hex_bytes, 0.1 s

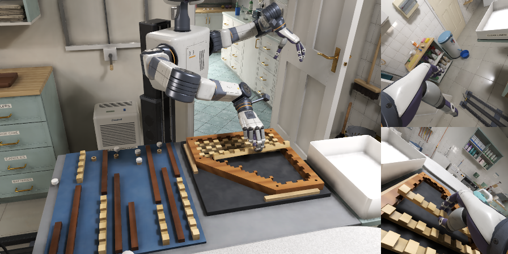R 251 625 997, 10 95 -30, 20 -31 -93, 13, tips 15 33 124, 24 61 125, 6 61 125, -10 43 56, -22 41 51. L 465 421 1464, 0 100 0, -95 0 31, 96, tips 15 12 123, 21 -106 124, 4 -106 125, -13 -107 122, -28 -104 102. Base. Camera 700, 0 48 88, 100 -1 0

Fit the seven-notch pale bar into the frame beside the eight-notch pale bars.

7FF7F7817800800800FF1800800800800800800800800800800800800800800800800800800800800800000800800800800800800800800800800800800800800800800800800
